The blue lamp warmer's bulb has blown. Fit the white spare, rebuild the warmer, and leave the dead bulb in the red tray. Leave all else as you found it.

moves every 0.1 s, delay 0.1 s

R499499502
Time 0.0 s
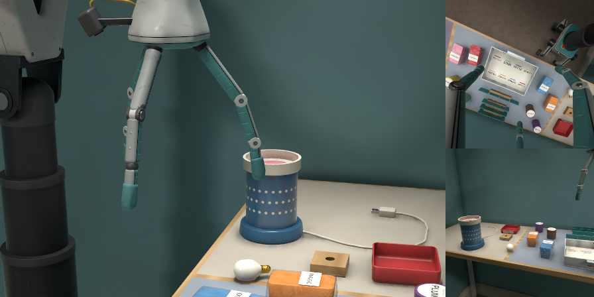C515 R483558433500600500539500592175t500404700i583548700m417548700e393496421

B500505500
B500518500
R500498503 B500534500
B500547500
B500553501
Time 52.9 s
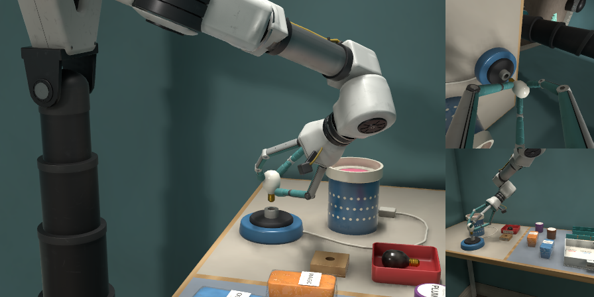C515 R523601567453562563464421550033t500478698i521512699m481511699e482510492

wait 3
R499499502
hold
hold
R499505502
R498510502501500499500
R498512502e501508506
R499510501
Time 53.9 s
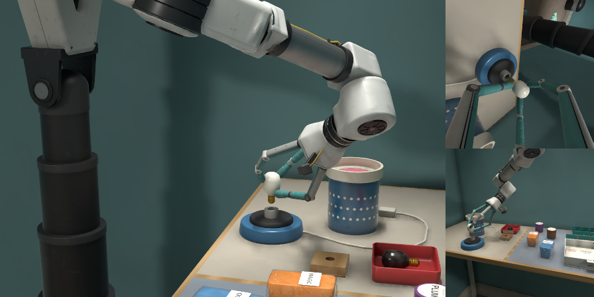C515 R523603567454562564464421550033t500478698i521512699m481511699e482511493

R500508501
R500508501
hold
R499502501
hold
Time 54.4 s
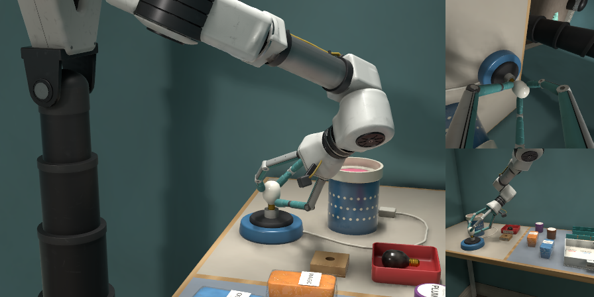C515 R523607567454561564463421549033t500478698i521512699m481511699e482513495

hold
Rt500505499i490496497m510496497
Rt500500501i500500501m500500501
Rt500499500i501500500m499500500
Rt500498500i501501500m499501500
Rt500498499i501501499m499501499
Rt500497500i502501500m498501500
Rt500497500i503501500m497501500
Rm496502500
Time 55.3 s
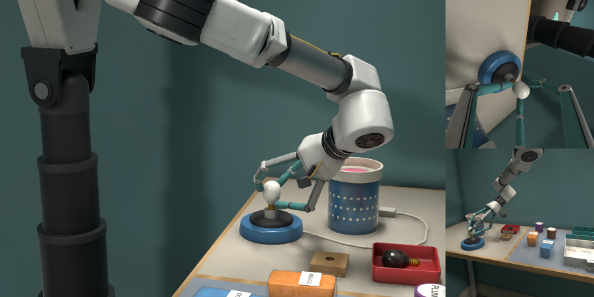C515 R523607567454561564463421549040t500474698i524514699m477513700e482513495

Rt500498501
Rt500498501
R499498502497499497500
R498497503493497491500t500499500
R497495504489495486500t500499500
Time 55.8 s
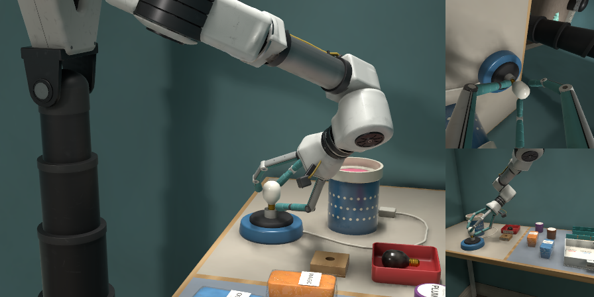C515 R523607567455563563462422550046t500471699i525515699m474515700e482513495

R496494505487494483500e501464484
R496495506486494482500e504461489
R496495506485493482500
R496496506485493483500
R495495506485492484500
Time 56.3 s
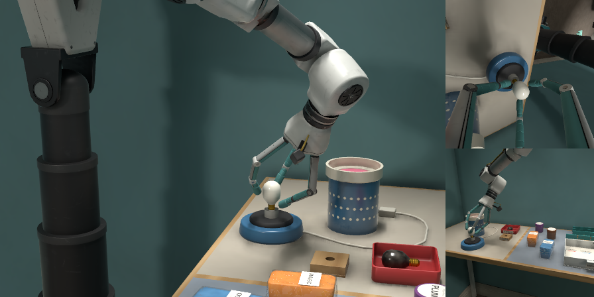C515 R522607567468584545440446559047t500470699i525515699m474515700e483498489

R495496507485492484500
R495496507485492484500e512461516
R495496507484492485500
R495497506484492485500e513469524
R495497506483491486500e510480521
